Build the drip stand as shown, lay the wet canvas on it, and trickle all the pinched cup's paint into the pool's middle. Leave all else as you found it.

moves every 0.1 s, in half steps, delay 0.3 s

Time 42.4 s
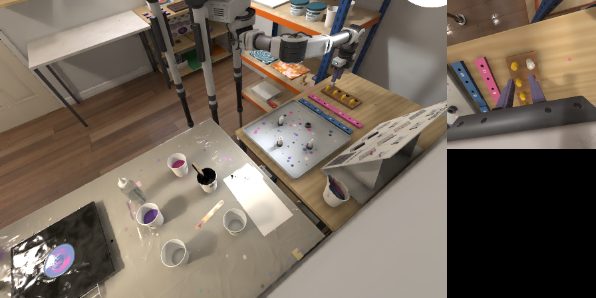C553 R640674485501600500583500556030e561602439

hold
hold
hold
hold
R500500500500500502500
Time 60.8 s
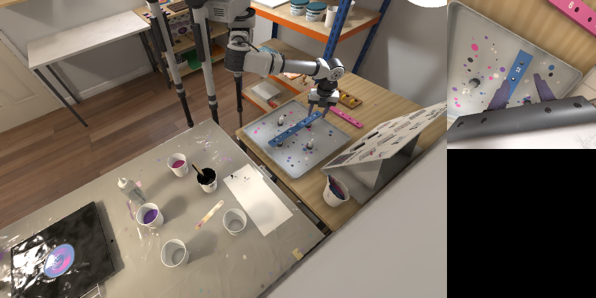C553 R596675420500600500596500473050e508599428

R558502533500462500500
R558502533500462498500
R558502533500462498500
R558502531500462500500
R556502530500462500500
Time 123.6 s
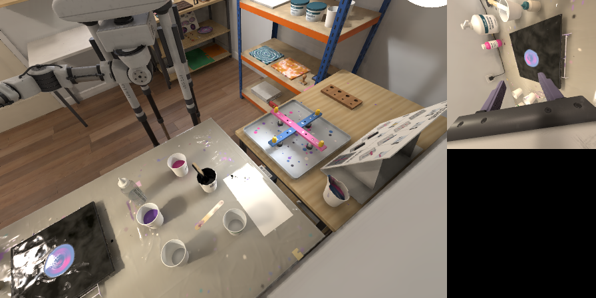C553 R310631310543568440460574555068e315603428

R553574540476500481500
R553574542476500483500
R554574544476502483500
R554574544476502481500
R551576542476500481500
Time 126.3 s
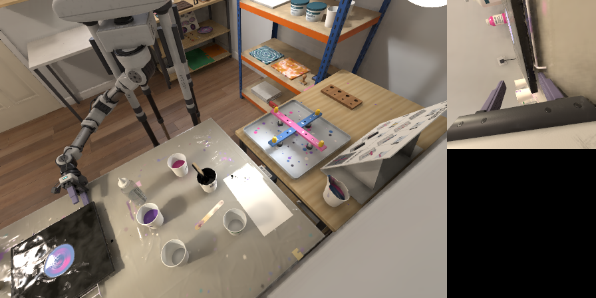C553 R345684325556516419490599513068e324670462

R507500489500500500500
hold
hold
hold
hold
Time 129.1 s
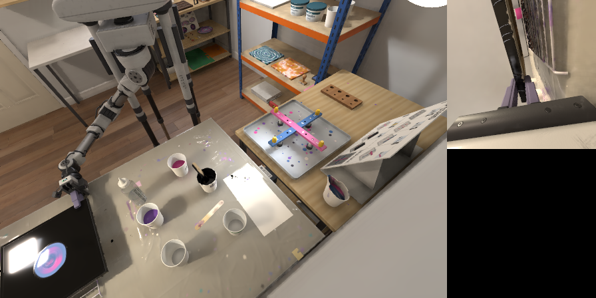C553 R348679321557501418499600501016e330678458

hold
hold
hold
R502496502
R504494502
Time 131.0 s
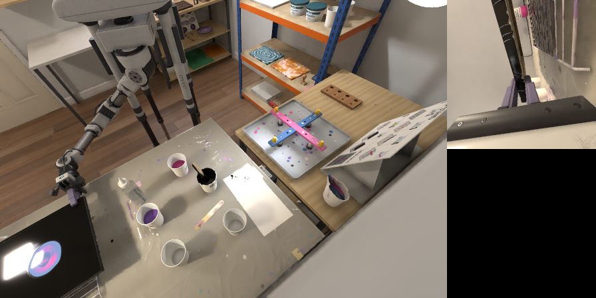C553 R349672321557500418500600499016e329676458

R509410509
R520416518494496501500
R532432532494488501500
R545452543494478501500
R557470554496474500500
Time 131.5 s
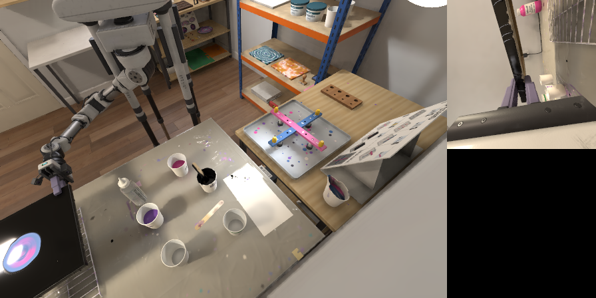C553 R350649322557500418500600499016e320664459

R564480563496472500500
R567490569494472499500
R569494568494472499500
R568494566496472498500
R569494568496472500500
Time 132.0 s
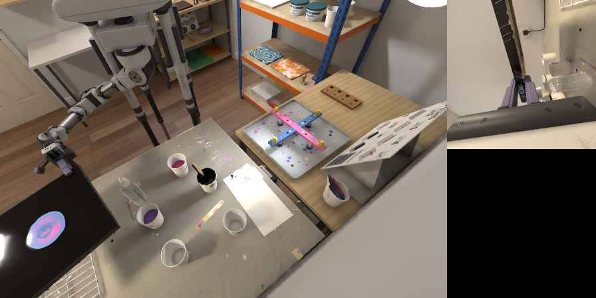C553 R364639335574500432499600499016e318658463

R569494568496472498500
R569494568496474498500
R569494568496474498500
R567494569496472498500
R567494569496472498500
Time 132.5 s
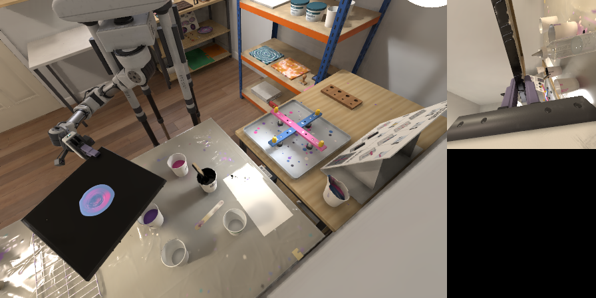C553 R382638353589500454499600499016e319660467

R567494569496472497500
R565494569496472497500
R563494569496472498500
R558496564498472498500
R549498555498472496500
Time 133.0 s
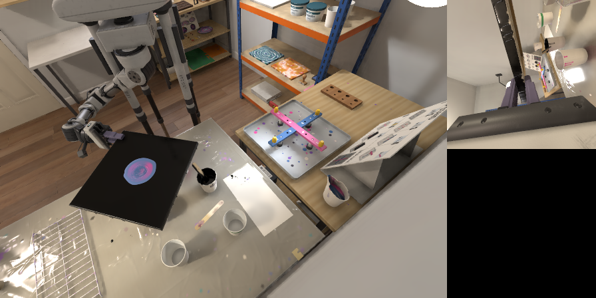C553 R401637371598500478500600499016e320662468

R537508540498482496500
R527514527
R514510514
R505502505
hold
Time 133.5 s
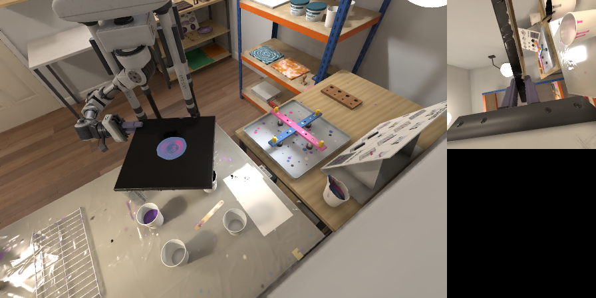C553 R414638385600501500499600499016e320662464

R500498498497500494500
hold
R500496500497500494500
B500501501
B502505510
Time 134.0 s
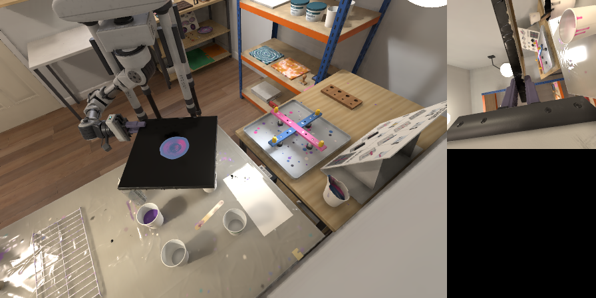C553 R415639386600500499500600499016e321663466

B505513525
B508523543
B510530556
B511534562
B511533562
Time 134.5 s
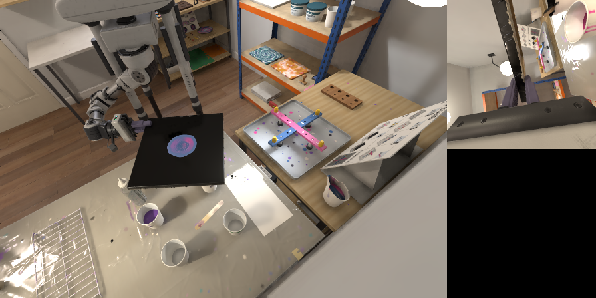C553 R424639387600500504500600499016e325664463

B510530557
B508524546
B505515529
B502507513
B504505512
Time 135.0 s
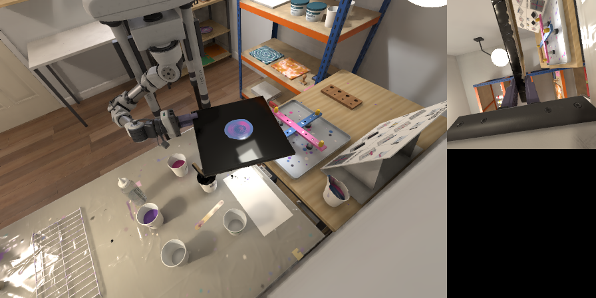C553 R470639395597500526500600499016e355664448

B509511526
B515520544
B519527557
R502498502 B521530563
B521529562
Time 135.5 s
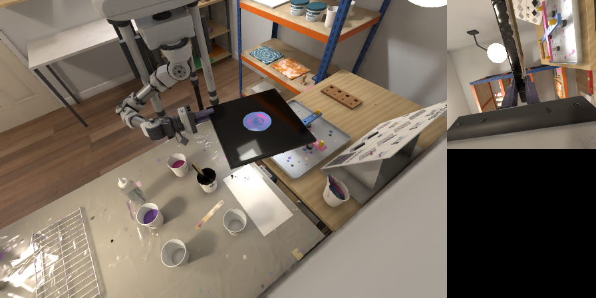C553 R486639399594500533501600499016e367664443

B519526555
B514520543
B508512527
hold
hold
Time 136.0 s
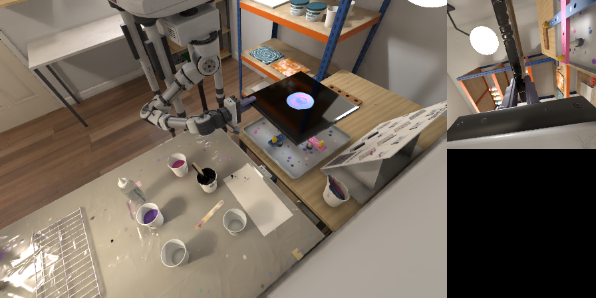C553 R527639415585500553501600499016e402664432

hold
hold
hold
hold
R500498500501500494500
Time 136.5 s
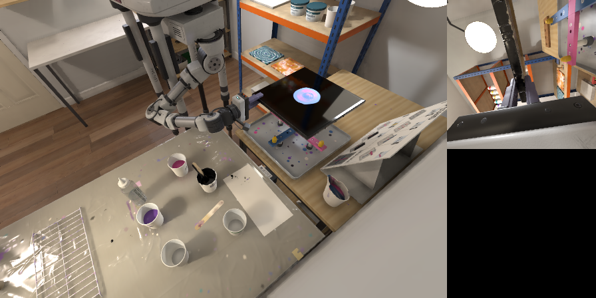C553 R531639418583500555501600499016e409664431

hold
hold
R500498500
hold
hold
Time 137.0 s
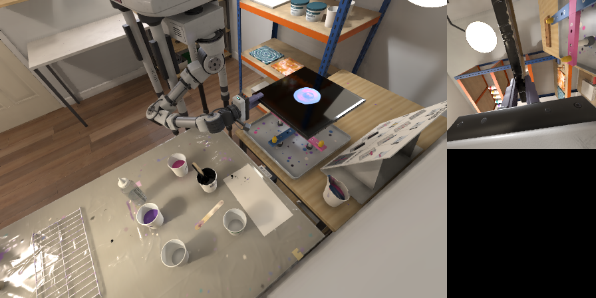C553 R532639418583499555501600500016e409664431

hold
hold
R498498498
hold
R498498500
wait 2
R498520496
R495544493
R493562491
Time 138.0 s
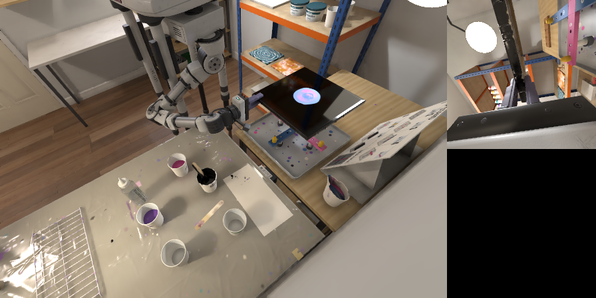C553 R531640418583499555501600500016e409664432

R493568491
R495568491500498496500
R495562493
R497552494
R498544496
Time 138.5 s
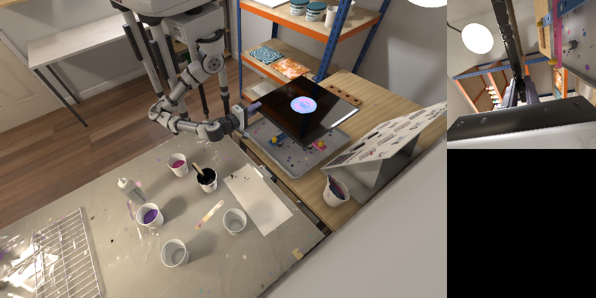C553 R530652416583499556501600500016e410669436

R500540500
R500536500
R500520500
hold
hold
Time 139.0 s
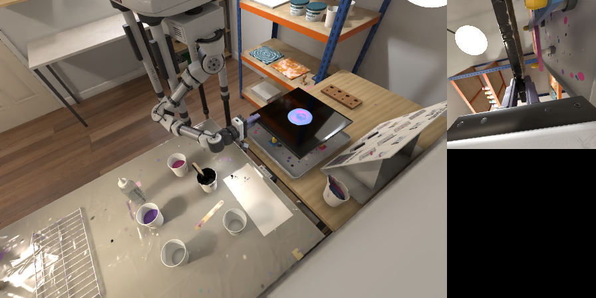C553 R529666415583499556501600500016e411672439

hold
R500500500
R498504500
R498506500
R500506500
R500506500499500494500
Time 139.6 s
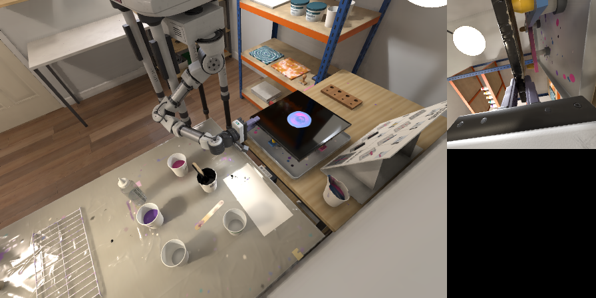C553 R529669415583499556501600500016e411673440

R500508500e498498498
R500508500e495492495
R500498500500500496500e502502502
R500496500500500500500e502504504
Re502504502
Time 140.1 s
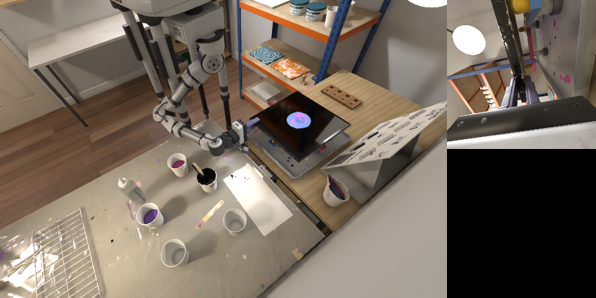C553 R529671415583498556503600499016e411673440

hold
hold
hold
R500500500500500502524
hold
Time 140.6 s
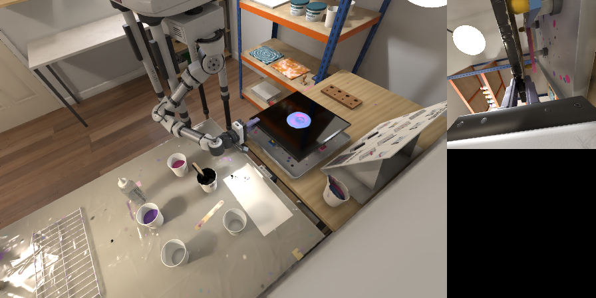C553 R529671415583498556502600499016e411673440

hold
hold
hold
hold
R498500498
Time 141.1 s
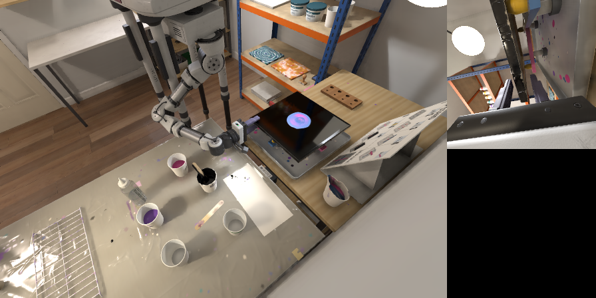C553 R529671415583499556501600499040e411672439

R482500486
R462498472
R454488467e482474500
R456472469
R473442479
R494418487500500500540
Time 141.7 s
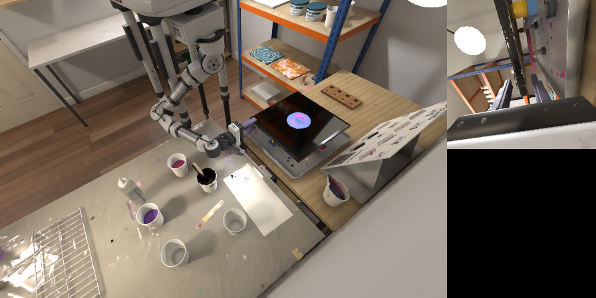C553 R524671412583499556501600500040e410671440

R512424480494498499540
R524450465485498496540
R535478454475498495540
R538496447469498494540
R543506440465498492540
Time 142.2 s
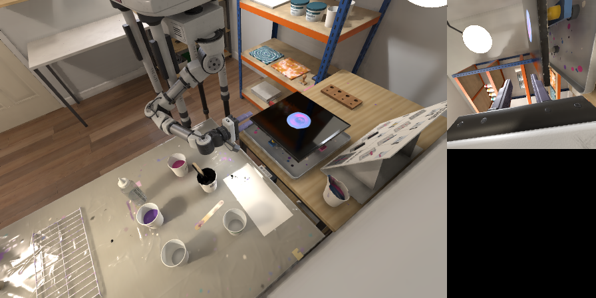C553 R521655405582501557502600496040e407663435

R546512434465500492540
R550516430463500492529
R550518430463500492500
R550518430463498492500
R548516428463500494500
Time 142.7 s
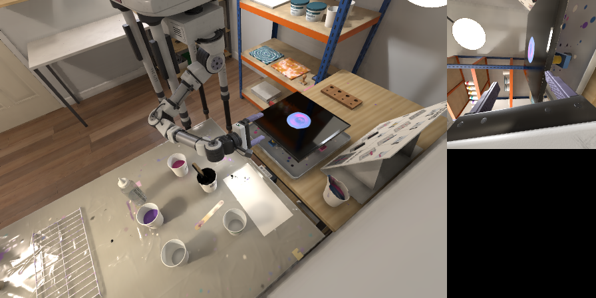C553 R531655389581513556507594467103e416661418

R550516428463500494500
R550516428465500492500
R550518428465498492500
R548518428463500494500
R550516428463500494500
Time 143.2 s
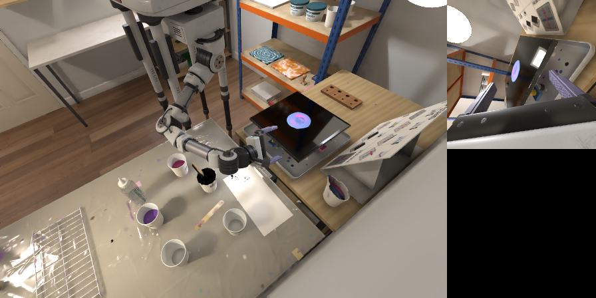C553 R544659370581527551514577438110e430658402

R550516428463500492500
R550518428463500492500
R549516426463500494500
R549516426463500494500
R547516426461500493500
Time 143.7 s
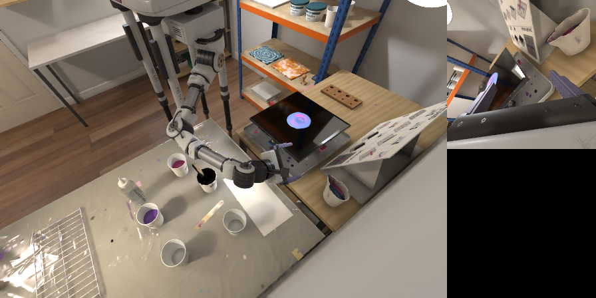C553 R557664351582538542519551416110e445653391

R546518428461500493500
R546516432463500494500
R541516439465500494500
R534518446469500494500
R525532459479500496500
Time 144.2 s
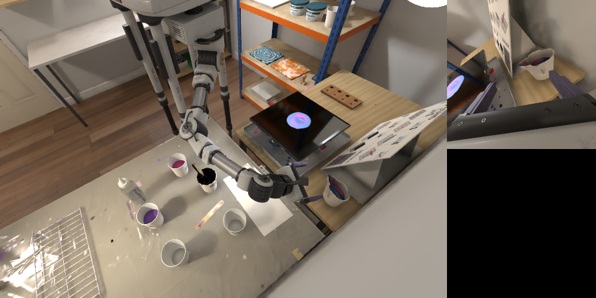C553 R569668332584546529523519405110e461649384

R517544472
R508534485
hold
hold
hold
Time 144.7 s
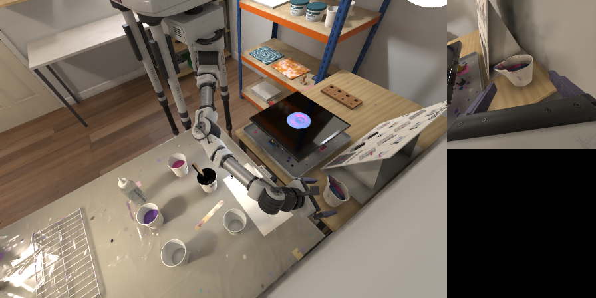C553 R576675321585548522524501403110e474647382

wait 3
R500502498
hold
R502500500
hold
hold
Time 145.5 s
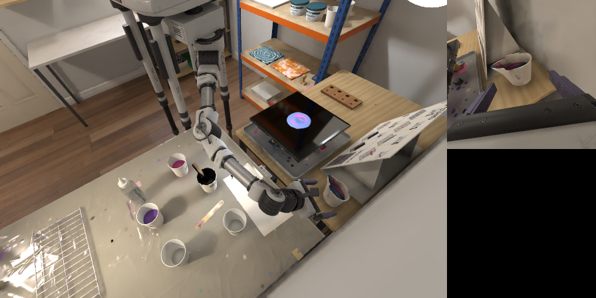C553 R576676320585548521524501403110e475648382

hold
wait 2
R514512512500498500500
R529524523498496500500
R537528526498496500500
R535524520
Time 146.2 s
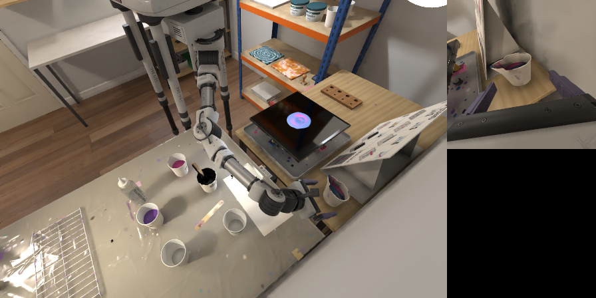C553 R576676320585548521524501403110e475648382

R536522516500498498500
R536522512
R535522510500500500500
R535520510
R535520510
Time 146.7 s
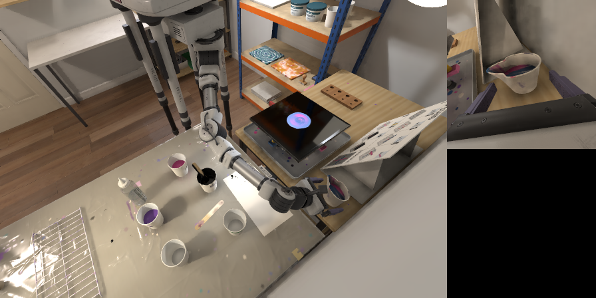C553 R585682326585548523527500404110e480651383

R533518510
R521512508
hold
hold
R500500498500500500497
